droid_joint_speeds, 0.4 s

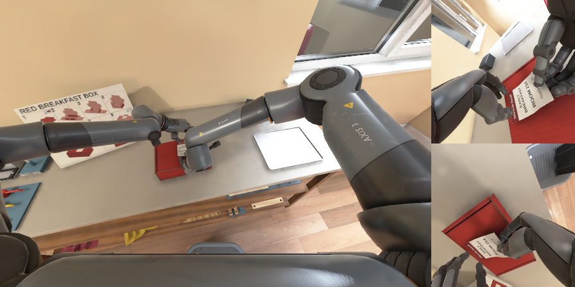R joints 93 24 -105 95 -126 40 83, 494 126 112, 77 53 -35, -35 -10 -93, 0, tips 17 41 123, 24 54 124, 6 54 124, -13 48 120. L joints 64 70 -86 109 76 -24 -11, 586 150 123, 19 3 -98, -42 91 -6, 30, tips 17 -24 123, 26 -70 125, 6 -70 124, -15 -70 121. Torso joints 722. Base. Head 0 52. Camera 125 0 670, 62 0 -79, 0 -100 0

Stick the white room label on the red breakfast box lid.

[0.01, 0.01, 0.00, 0.01, 0.01, 0.00, 0.00, 1.00, 0.000, 0.000, 0.000, 0.000, 0.000, 0.000, 0.000, 0.000, 0.000, 0.000, 0.000, 0.000, -0.09, -0.06, -0.05, -0.03, -0.21, 0.08, 0.13, 0.69, 0.000, 0.000, 0.000, 0.000, 0.000, 0.000, 0.000, 0.000, 0.000, 0.000, 0.000, 0.000, -0.005, 0.000, 0.000, 0.000, 0.00, 0.00]
